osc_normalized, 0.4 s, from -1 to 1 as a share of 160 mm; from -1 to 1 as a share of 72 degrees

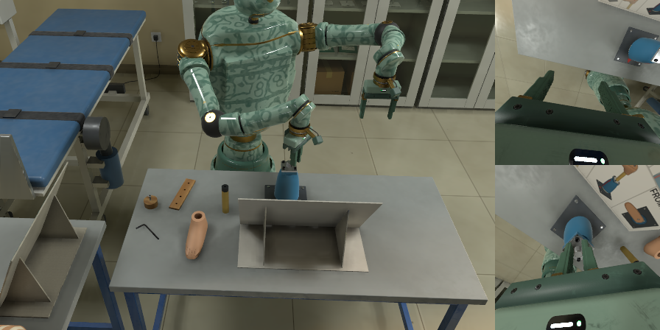R 514 -24 930, -1 0 -100, 49 -87 0, 17. L 541 261 1063, 1 0 -100, -43 -90 0, 85. Base. Camera 1544 -666 1868, -71 32 -62, 40 92 1

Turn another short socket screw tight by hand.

[0.000, 0.001, -0.061, 0.001, -0.001, 0.002, 0.69, 0.000, 0.000, 0.000, 0.000, 0.000, 0.000, -0.54, 0.000, 0.000, 0.000]
